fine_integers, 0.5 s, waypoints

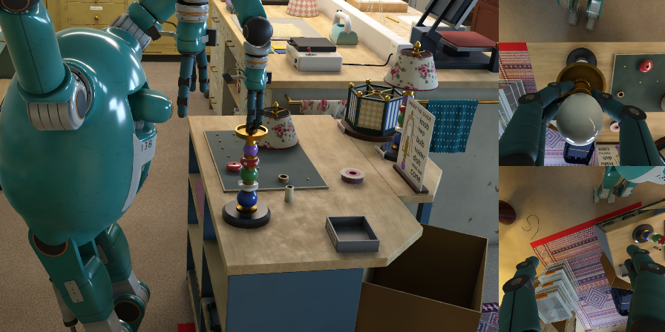R 308 -315 1248, 0 0 -100, 0 100 0, 126, tips 0 -75 146, 12 74 147, -12 74 147. L 391 110 1050, 0 0 -100, -24 97 0, 21, tips 0 20 145, 12 -19 146, -12 -19 146. Base. Camera 531 -1464 1651, -8 90 -42, 99 12 6
30815,-31483,124822,-1,31383,-27,12610,0,-7489,14559,1152,7363,14674,-1152,7363,14674,39073,10954,104988,-3719,31188,-29,2137,0,1963,14506,1152,-1904,14617,-1151,-1863,14643,0,0,0

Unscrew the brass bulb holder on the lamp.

30778,-31490,124830,-1,31379,-25,12610,0,-7487,14560,1151,7361,14675,-1152,7361,14675,38982,10876,105036,-1230,31378,-46,2688,0,2316,14559,1152,-2227,14643,-1152,-2180,14665,-1,-6,0
